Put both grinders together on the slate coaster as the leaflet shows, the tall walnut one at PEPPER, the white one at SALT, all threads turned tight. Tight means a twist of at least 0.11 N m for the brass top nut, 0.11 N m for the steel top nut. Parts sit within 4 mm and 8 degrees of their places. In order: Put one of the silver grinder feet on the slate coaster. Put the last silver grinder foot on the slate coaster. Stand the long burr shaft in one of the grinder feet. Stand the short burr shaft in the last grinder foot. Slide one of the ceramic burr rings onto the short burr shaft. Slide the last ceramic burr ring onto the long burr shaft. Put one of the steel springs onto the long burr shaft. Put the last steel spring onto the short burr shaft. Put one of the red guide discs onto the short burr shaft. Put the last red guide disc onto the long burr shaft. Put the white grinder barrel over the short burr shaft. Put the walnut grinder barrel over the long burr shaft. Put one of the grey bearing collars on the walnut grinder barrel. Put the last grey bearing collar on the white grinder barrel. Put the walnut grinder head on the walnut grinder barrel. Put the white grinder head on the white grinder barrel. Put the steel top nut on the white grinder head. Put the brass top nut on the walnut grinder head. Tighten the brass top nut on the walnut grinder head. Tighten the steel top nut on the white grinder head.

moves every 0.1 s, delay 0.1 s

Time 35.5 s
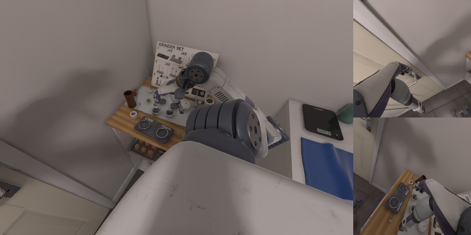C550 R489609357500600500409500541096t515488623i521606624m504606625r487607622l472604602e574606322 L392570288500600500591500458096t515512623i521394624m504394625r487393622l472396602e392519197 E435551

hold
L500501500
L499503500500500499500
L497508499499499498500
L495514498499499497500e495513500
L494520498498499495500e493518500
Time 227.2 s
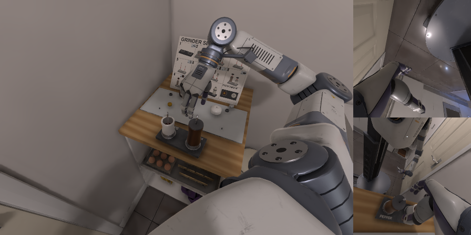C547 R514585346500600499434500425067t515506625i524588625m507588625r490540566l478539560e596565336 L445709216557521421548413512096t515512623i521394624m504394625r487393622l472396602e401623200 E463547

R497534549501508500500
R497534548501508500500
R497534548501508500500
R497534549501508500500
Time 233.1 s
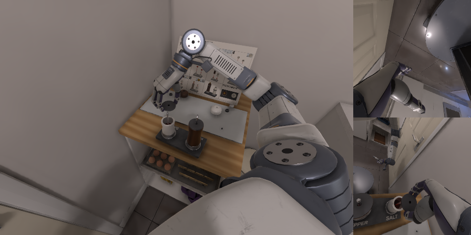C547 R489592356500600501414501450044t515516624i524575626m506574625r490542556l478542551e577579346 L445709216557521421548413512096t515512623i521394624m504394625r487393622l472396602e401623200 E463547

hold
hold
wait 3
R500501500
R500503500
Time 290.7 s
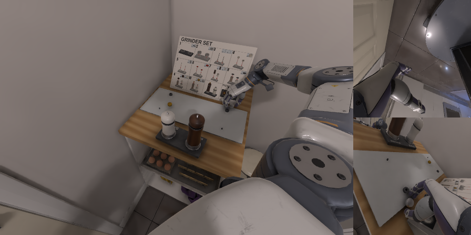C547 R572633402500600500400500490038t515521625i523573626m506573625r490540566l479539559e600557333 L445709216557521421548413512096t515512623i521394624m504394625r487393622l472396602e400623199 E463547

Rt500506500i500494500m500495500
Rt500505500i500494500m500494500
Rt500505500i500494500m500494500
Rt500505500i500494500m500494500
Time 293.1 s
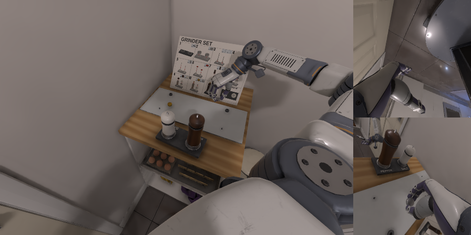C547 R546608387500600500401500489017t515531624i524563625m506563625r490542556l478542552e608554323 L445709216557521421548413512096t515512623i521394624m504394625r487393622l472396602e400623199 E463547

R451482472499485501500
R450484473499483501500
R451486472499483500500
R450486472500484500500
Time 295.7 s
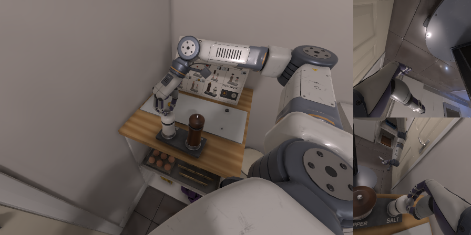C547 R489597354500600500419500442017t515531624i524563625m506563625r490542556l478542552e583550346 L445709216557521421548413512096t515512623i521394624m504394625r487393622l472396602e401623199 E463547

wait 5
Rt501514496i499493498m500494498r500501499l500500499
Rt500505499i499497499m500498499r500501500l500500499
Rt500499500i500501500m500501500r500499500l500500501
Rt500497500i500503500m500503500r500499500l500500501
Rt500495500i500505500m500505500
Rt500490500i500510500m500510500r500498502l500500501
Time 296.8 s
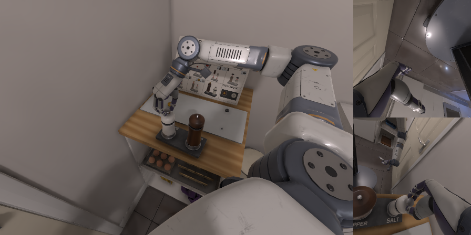C547 R489597354500600500419500442021t515529624i524564625m506564625r490542556l478542552e583550346 L445709216557521421548413512096t515512623i521394624m504394625r487393622l472396602e401623200 E463547

Rt500492500i500508500m500508500r500499506l501498505
Rt500495500i500504500l501499503
Rt500499500i500501500m500501500r500500504l501498505
Rr500500502l501499504
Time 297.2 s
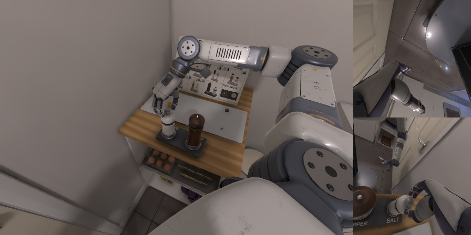C547 R489597354500600500419500442038t515520624i524573625m506573625r490540561l478540555e583550346 L445709216557521421548413512096t515512623i521394624m504394625r487393622l472396602e401623199 E463547

R501499500r500500502l501499503
R501492500r500500502l500500502
R500485500r500500502l500500501
R499482500r500500502
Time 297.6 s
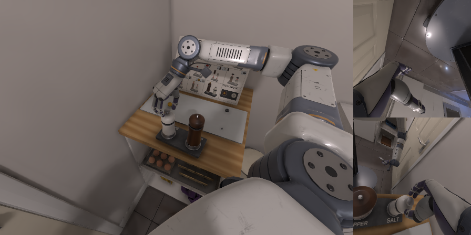C547 R489596354500600500419500442038t515520624i524573625m506573625r490540564l479539559e584550346 L445709216557521421548413512096t515512623i521394624m504394625r487393622l472396602e401623199 E463547

R500483500
R500489500
hold
hold
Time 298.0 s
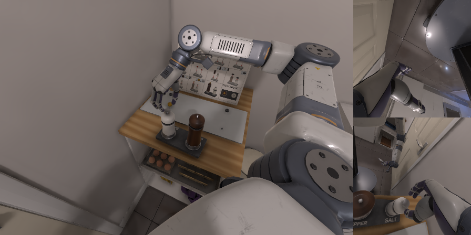C547 R489589354500600500419500442038t515520624i524573625m506573625r490540566l478539560e583549346 L445709216557521421548413512096t515512623i521394624m504394625r487393622l472396602e401623200 E463547

hold
R500501517
R499502535
R499509549
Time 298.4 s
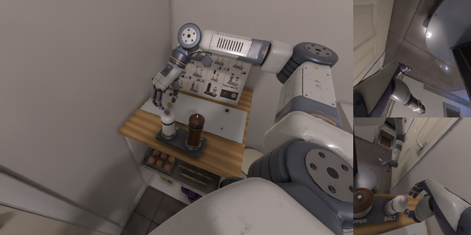C547 R489589359500600500418500442038t515520624i524573625m506573625r490540566l479539560e582549347 L445709216557521421548413512096t515512623i521394624m504394625r487393622l472396602e400623200 E463547

R498517554
R499526553e475503512
R499532550
R499538547
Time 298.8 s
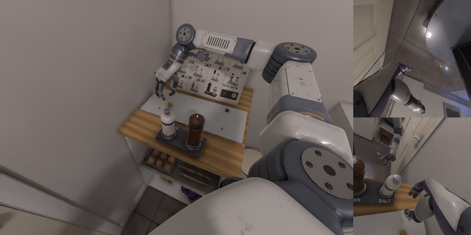C547 R488597379500600499419500442038t515520624i524573625m506573625r490540566l479539560e574550351 L445708216557521421548413512096t515512623i521394624m504394625r487393622l472396602e401623199 E463547

R499542544
R499545540
R499546537
R499540531
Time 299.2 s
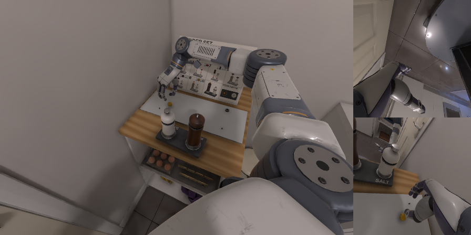C547 R488614397500600499419499442038t515520624i524573625m506573625r490540566l479539560e562556355 L445708216557521421548413512096t515512623i521394624m504394625r487393622l472396602e400623199 E463547

R499531523e470513505
R500518512
hold
R501501501
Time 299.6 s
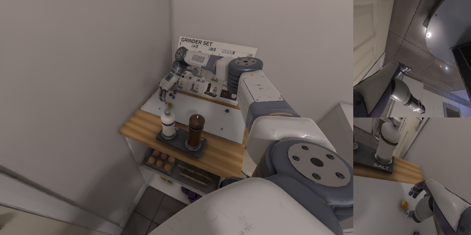C547 R487625404500600499419499442038t515520624i524573625m506573625r490540566l478539560e550562357 L445709216557521421548413512096t515512623i521394624m504394625r487393622l472396602e401623199 E463547

hold
hold
hold
hold
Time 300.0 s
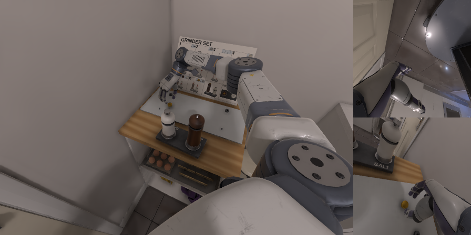C547 R488625405500600500419500442038t515520624i524573625m506573625r490540566l479539560e550562357 L445709216557521421548413512096t515512623i521394624m504394625r487393622l472396602e401623200 E463547

hold
R500509500
R499518500
R499522500
R500519500
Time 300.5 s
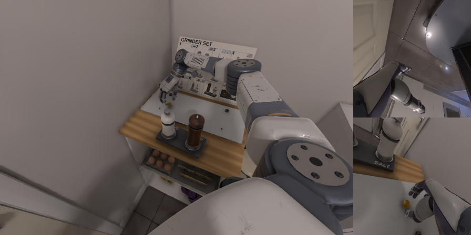C547 R487628405500600500419500442038t515520624i524573625m506573625r490540566l479539560e549564357 L445709216557521421548413512096t515512623i521394624m504394625r487393622l472396602e401623200 E463547

R500511500
hold
hold
hold
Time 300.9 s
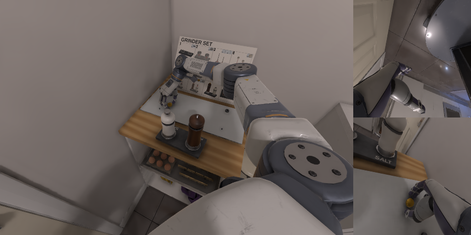C547 R487633405500600500419500442038t515520624i524573625m506573625r490540566l479539560e548567357 L445709216557521421548413512096t515512623i521394624m504394625r487393622l472396602e401623200 E463547

Rt500505500i500495500m500495500
hold
Rt500505500i500495500m500495500
Rt500505500i500495500m500495500
Rt500504500i500495500m500495500
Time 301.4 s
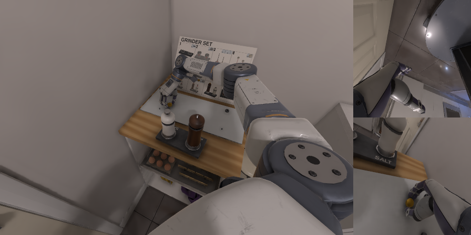C547 R487633405500600500419500442030t515524624i524569625m506569625r490540566l479539560e548567357 L445709216557521421548413512096t515512623i521394624m504394625r487393622l472396602e401623200 E463547

Rt500505500i500495500m500495500
Rt500505500i500495500m500495500
Rt500500499i499500500m500495500
Rt500504499i499498499m500499499
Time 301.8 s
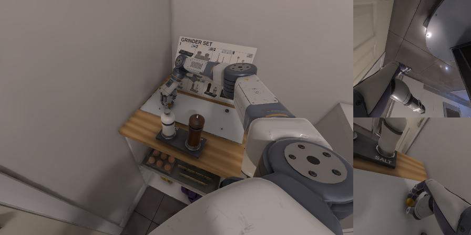C547 R487633405500600500419500442020t515529625i524564626m506563625r490540566l479539560e548567357 L445709216557521421548413512096t515512623i521394624m504394625r487393622l472396602e401623200 E463547

Rt501511497i499496498m500497498r500500498l500500498
Rt501514497i499494499m500497498r500500497l501500497
Rm500496498
R500500500i499493498m500495498r500500497l501501497
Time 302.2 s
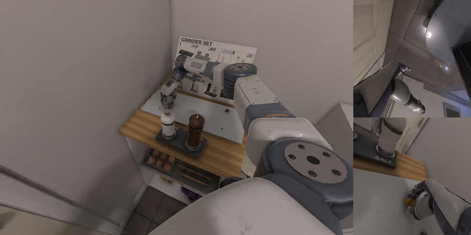C547 R487633405500600500419500442018t515530624i524563625m506562625r490540564l479539558e548567357 L445709216557521421548413512096t515512623i521394624m504394625r487393622l472396602e401623200 E463547

Rr500500497
Rl500500498
Rr500501497l500500498
hold
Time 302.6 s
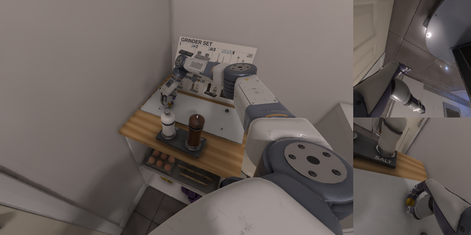C547 R487633405500600500419500442017t515530624i524563625m506562625r490540561l479540555e548567357 L445709216557521421548413512096t515512623i521394624m504394625r487393622l472396602e401623200 E463547

R500497500t501512496r500501497l500501498
R501484498500499500500l500501498
R502469495500498500500t501513496m500494498r500501498
R506458485500496500500i499493498l500501499e525477499
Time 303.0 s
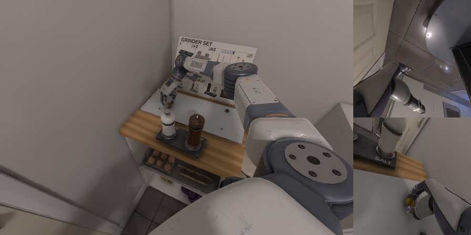C547 R488631404500600500419500442017t515530624i524563625m506562625r490541558l478541552e549566357 L445709216557521421548413512096t515512623i521394624m504394625r487393622l472396602e401623199 E463547

R510454476500493500500r500501499l500501499e531474497
R513452471500491500500t501514496r499501499
R513452470499490500500t501516495i499492497m499493497
R514455467499490500500i499491497r500501499
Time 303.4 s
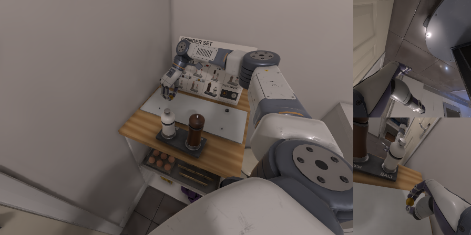C547 R491613397500600501424500435017t515530624i524563625m506562625r490542556l478542551e560556355 L445709216557521421548413512096t515512623i521394624m504394625r487393622l472396602e401623200 E463547

R515458465499489500500
R518464460499487500500t502516495r500501500
R520470455499486500500e529490487
R521477451499485499500e527492487
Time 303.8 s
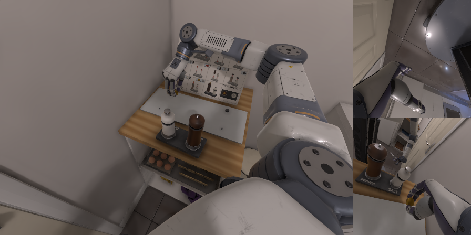C547 R497596382500600501435500424017t514531624i524563625m506562625r490543556l478542551e572551352 L445709216557521421548413512096t515512623i521394624m504394625r487393622l472396602e401623199 E463547

R521480450499484499500e525495487
R521482449499484500500e525499486
R521482450499484500500e523499486
R522483450499484500500e521499486
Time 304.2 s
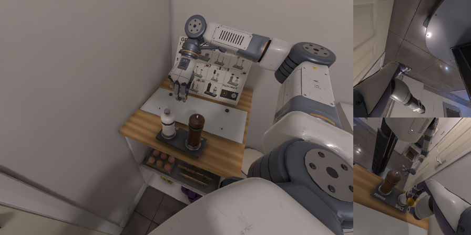C547 R505588365500600501451501413016t514531624i524563625m506562625r490543556l478542551e583549346 L445709216557521421548413512096t515512623i521394624m504394625r487393622l472396602e401623200 E463547

R521485452499485500500
R516494461499488500500
R511504475499492499500
R505506488
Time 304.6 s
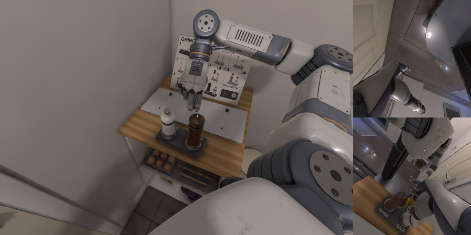C547 R514582344500600501471501404016t514531624i524563625m506562625r490543556l478542551e591549341 L445708216557521421548413512096t515512623i521394624m504394625r487393622l472396602e400623200 E463547

hold
hold
R500500500
hold
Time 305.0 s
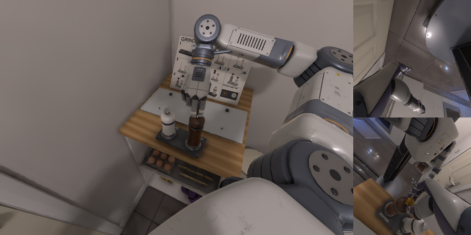C547 R515583340500600500474501403016t514531624i524563625m506562625r490543556l478542551e592549340 L445708216557521421548413512096t515512623i521394624m504394625r487393622l472396602e400623199 E463547

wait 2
R500501500
R500504500
R500505500
R500506500
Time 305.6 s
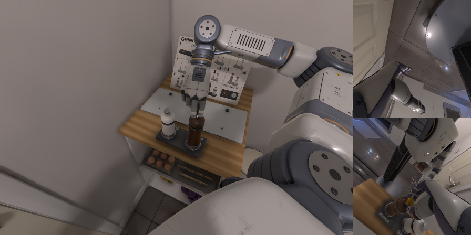C547 R515584340500600500474500403016t514531624i524563625m506562625r490543556l478542551e592549340 L445708216557521421548413512096t515512623i521394624m504394625r487393622l472396602e400623199 E463547

R500506500
R500506500
R500504500
hold
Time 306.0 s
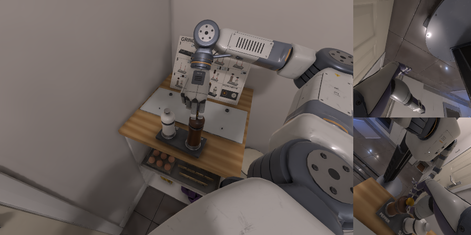C547 R515587340501600500474500403016t514531624i524563625m506562625r490543556l478542551e592550339 L445708216557521421548413512096t515512623i521394624m504394625r487393622l472396602e400623199 E463547

hold
R500501500t501508498i499496499m500497499
Rt499500500i500499500m500499500
Rt500498500i500502500m500502500
Rt500496500i500504500m500504500
Rt501492500i500510500m500510500r500499502l500499501
Rt501492500m500510500r500500504l500500503
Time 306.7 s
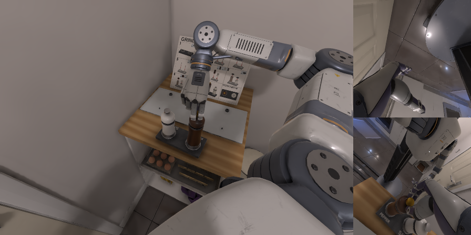C547 R515587340500600500474500403021t514528624i524565625m506564625r490543556l478542551e593550339 L445708216557521421548413512096t515512623i521394624m504394625r487393622l472396602e400623199 E463547

Rr500499505l500499503
Ri499502500r500497505l501498506
Rr500497504
Rr500498503l500500503
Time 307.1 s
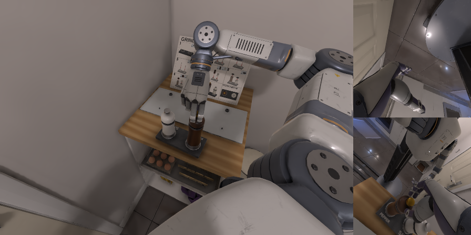C547 R515587340500600500474500403037t515521624i524573625m506573625r490542560l478541554e593550339 L445708216557521421548413512096t515512623i521394624m504394625r487393622l472396602e400623199 E463547

R500496500r500500502l500500502
R500490500r500500502
R500486500
R500486500500499500500r500500501
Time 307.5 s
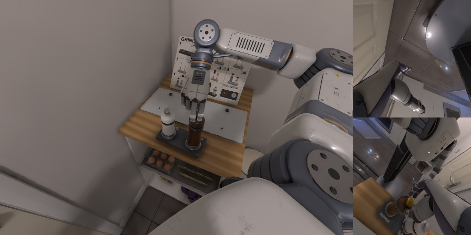C547 R515585340500600500474500403038t515520624i523573625m506574625r490540565l478539559e592550339 L445708216557521421548413512096t515512623i521394624m504394625r487393622l472396602e400623199 E463547

R500490500m501500500
R500495500
hold
hold
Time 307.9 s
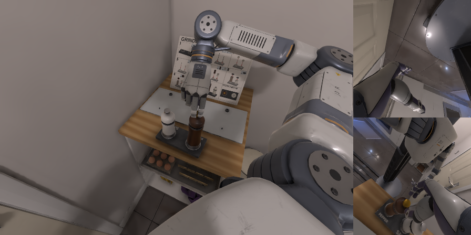C547 R515581340500600500475500403038t515520624i523573625m506574625r490540565l478539559e592549340 L445708216557521421548413512096t515512623i521394624m504394625r487393622l472396602e400623199 E463547

R500500500
Lr500502500
Li501500500m501500500r500520501l501508504
Li502500500r501551487l503537506
Li502500500m502500500r502562458l507561486
Lr502542447l506553460
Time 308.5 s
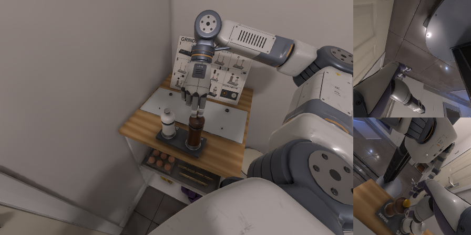C547 R515581340500600500475500403038t515520624i523573625m507574625r490540565l478539559e592549340 L445708216557521421548413512096t515512623i522395624m505394625r488418621l473408608e400623199 E463547

Lr502516462l505527456
Lr501502486l501504474
Lr500500498l500500491
Lr500500498
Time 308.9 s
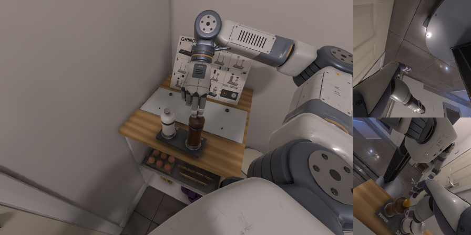C547 R515581340500600500475500403038t515520624i523573625m507574625r490540565l478539559e592549340 L445708216557521421548413512096t515512623i523394624m506394625r490461570l479462565e400623199 E463547

Ll500500498e494495508
Lr500500498l500500498e487490516
Lr500500498e484488521
Ll500500498e485488522
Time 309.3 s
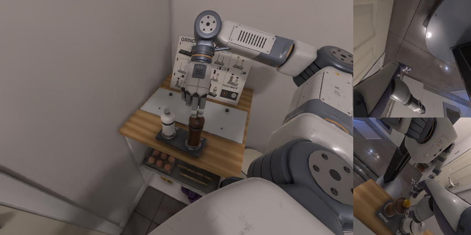C547 R515581340500600500475500403038t515520624i523573625m507574625r490540565l478539559e592549340 L445709216557521420548413512096t515512623i523394624m506394625r490461568l479461562e398621203 E463547

Lr500499499e487488523
Le488487525
Le490487525
Le491487526
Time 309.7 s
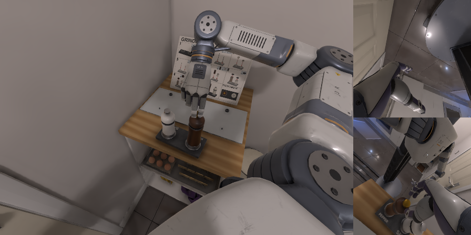C547 R515581340500600500475500403038t515520624i523573625m507574625r490540565l478539559e592549340 L445709216557521420548413512096t515512623i523394624m506394625r490460566l478461560e393616212 E463547

Le493488527
Le495488528
R500499500500498500500t500511500i500489500m500489500 L503494506503499499500t500489501i500515501m500512500
R500499500500492500500 L508483516508497498500
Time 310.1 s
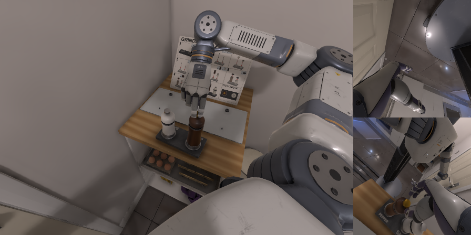C547 R515581340500600500475500403038t515520624i523573625m507574625r490540565l478539559e592549340 L445709216557521420548413512096t515512623i523394624m506394625r490460566l478461560e390611222 E463547

R500501502500501500500t500511500i500488500m500489500 L501500500500500500500t500487501m500512500
Rt500501500i500499500m499500500l501500500 Lt500496501i500499500m500501500r500500499l500500499
Rt500502500i500499500m500499500r500501498l501500499 Lt500494500i500501500m500502500r500500497l501499498
Rt500503499i500499499m500499500l501500497 Lt500495500m500502500l501500497
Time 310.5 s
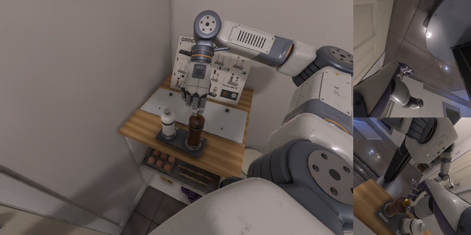C547 R515581340500600500475501403016t515531624i524561625m506562625r490540565l478539559e592549340 L445709216557521421548413512076t515499625i523409625m506407625r490460566l478461560e389611223 E463547

R500500500r500500497 Li500503500r500500497l501500497
Rt501509498i499495499m500495499r500501498 Lt500492500i500505500m500505500r500499498l500500498
Rt500500501i500499501m500497501r500500503l500500503 Lt500502500i501500500m500501500r500500502l500500502
Rt501505499i500498500m500497499r500500503l500500502 Lr500500502l500500502
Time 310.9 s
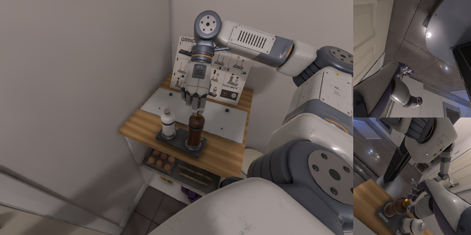C547 R515581340500600500475501403010t515535623i523560624m506561625r490540562l479539556e592549340 L445709216557521421548413512068t515493625i523411625m506409625r490460563l479461556e390611223 E463547

Rt500496501i501502500m500501500r500500503l500500503 Lm500499500 B499499500
Rt501508497i499495498m500495498r500500499l500500499 Li500499500r500500502l500500501 B491495500
Rt499497501i500501501m500501501r500500501l500500501 Ll500500501 B478488501
Rt500505499i500498500m500498500r500500499l500500499 B465481501
